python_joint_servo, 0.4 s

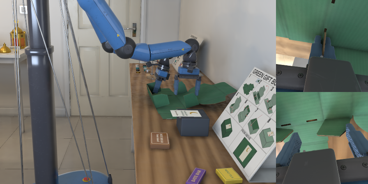R joints -10 28 69 1 -99 -79, 585 -122 885, -4 0 -100, 100 -1 -4, 94. L joints -13 19 72 4 -107 13, 473 109 832, -29 0 -96, -1 -100 0, 6. Torso joints 745. Base. Camera 170 -1616 1304, 11 96 -27, 99 -11 2
right.servo_j([-0.177, 0.491, 1.199, 0.012, -1.733, -1.381])
right.gripper.move(0.094)
left.servo_j([-0.231, 0.327, 1.260, 0.064, -1.872, 0.235])
left.gripper.move(0.006)
torso.move(0.745)
base.move(0.000, 0.000, 0.000)

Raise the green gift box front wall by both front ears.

right.servo_j([-0.182, 0.452, 1.250, 0.012, -1.744, -1.376])
left.servo_j([-0.232, 0.331, 1.251, 0.063, -1.873, 0.237])
left.gripper.move(0.000)
